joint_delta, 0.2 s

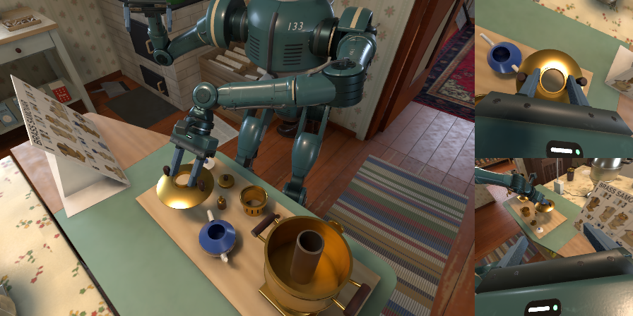R joints 10 58 64 133 -67 103 -3, 286 -346 363, 72 52 -46, 63 -77 13, 110. L joints 97 8 -100 81 -119 68 74, 599 -38 146, 61 -8 -79, -13 -99 0, 52. Torso joints 319. Base. Camera 930 323 672, -60 -36 -71, -47 88 -4

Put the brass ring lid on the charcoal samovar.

R500499501501500501500500 L538559528525549503422492 B500500500
